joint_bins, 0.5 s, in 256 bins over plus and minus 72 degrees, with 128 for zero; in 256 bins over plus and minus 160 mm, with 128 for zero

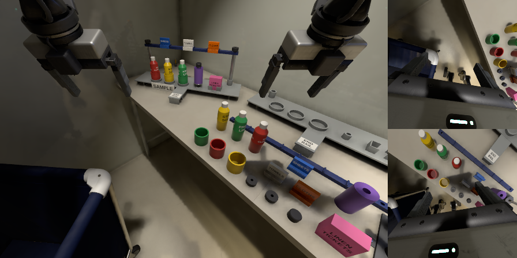R joints 133 50 -113 109 -75 83 -125, 444 -216 313, 27 0 -96, 0 -100 0, 104. L joints 108 51 -81 109 -86 100 -122, 446 214 313, 27 0 -96, 1 -100 0, 110. Torso joints 454. Base. Head 0 42. Camera 124 1 484, 74 0 -67, 0 -100 0

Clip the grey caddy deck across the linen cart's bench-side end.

128 128 128 128 128 128 128 241 128 128 128 128 128 128 128 255 128 184 119 96 128 128
